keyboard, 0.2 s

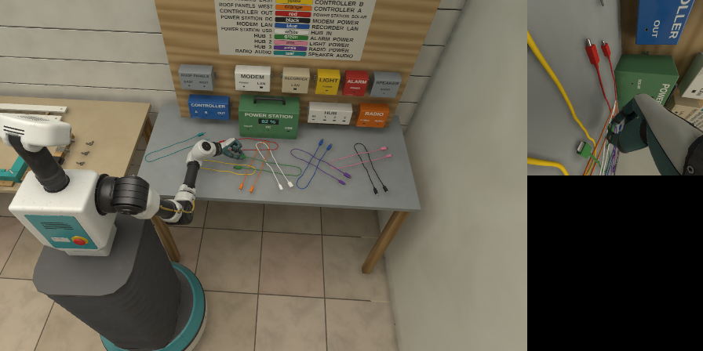R -90 1306 1104, 77 63 -12, 18 -3 98, 1, tips 14 34 124, 16 58 126, 7 44 66, -10 40 58, -21 41 53. Base. Camera 2168, 1 80 60, 100 -1 0

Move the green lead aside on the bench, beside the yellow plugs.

> d11 r14 e1 l1 x1
